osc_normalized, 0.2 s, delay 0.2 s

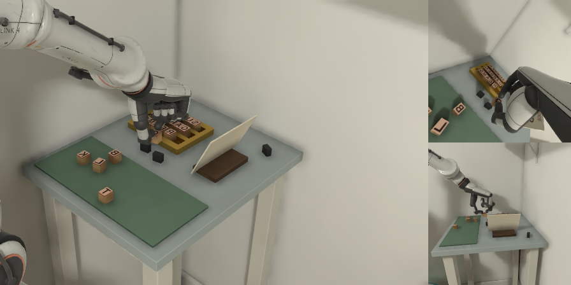R 602 61 78, 9 -4 -99, 99 8 9, 4, tips 24 48 155, 26 84 157, 9 64 89, -14 60 80, -31 59 73. Camera -270 -539 769, 74 38 -55, 49 -87 6

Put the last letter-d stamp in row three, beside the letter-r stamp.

[0.032, -0.002, -0.003, -0.006, 0.005, 0.131, 1.00, 0.000, 0.000, 0.000, 0.000, 0.000, 0.000, 0.000, 0.000, 0.000, 0.000, 0.000, 0.000, 0.000, 0.000, 0.000]
